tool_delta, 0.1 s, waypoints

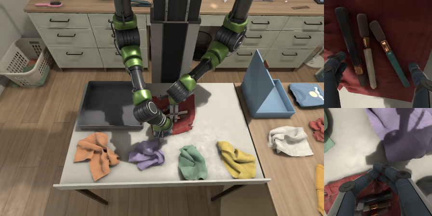R 27 834 390, 0 100 0, -100 0 -3, 0, tips 0 -5 145, 12 -1 146, -12 5 147. L 83 834 549, 0 100 -3, -5 3 100, 126, tips 0 72 146, 12 -71 146, -12 -71 147. Base. Camera 868, 3 83 55, 100 -3 0

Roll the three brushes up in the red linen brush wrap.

R500499500500501499500t500517491i500488494m500485493 L501500508499500501499t500500500i500500501m500500500 B499500500
